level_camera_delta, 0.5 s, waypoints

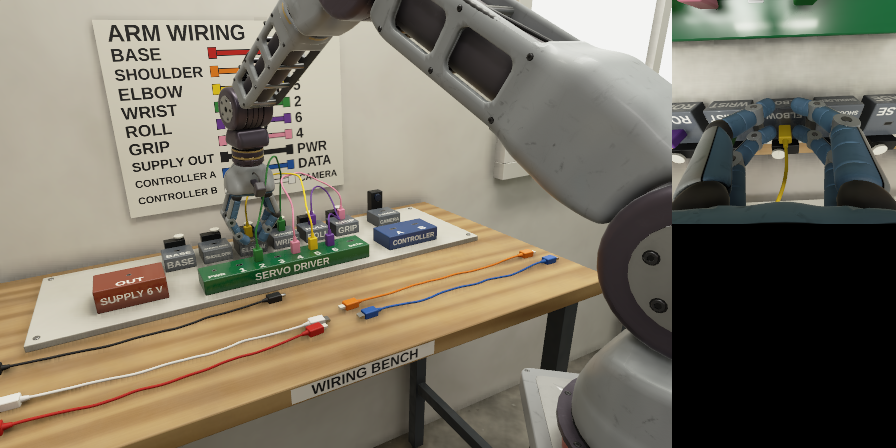R -183 319 861, -7 99 10, -90 -2 -43, 17, tips 18 -17 146, 18 16 146, -18 18 146, -18 -17 147. Camera 376, -1 34 94, 100 4 0

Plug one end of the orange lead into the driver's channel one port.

R506499484500500500507t500497500i500504500m500502500r500497501
